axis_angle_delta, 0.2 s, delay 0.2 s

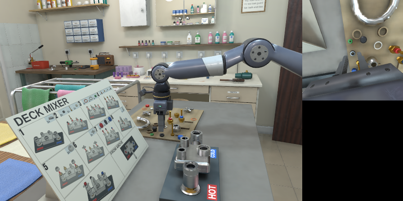R 734 112 50, 2 0 -100, 15 -99 0, 32. Base. Camera 479 931 416, 33 -90 -28, -94 -33 -4

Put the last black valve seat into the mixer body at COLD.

position: 0.0 0.0 -2.2; rotation: -0.16 0.99 0.00 1.1
base: 0.0 0.0 0.0
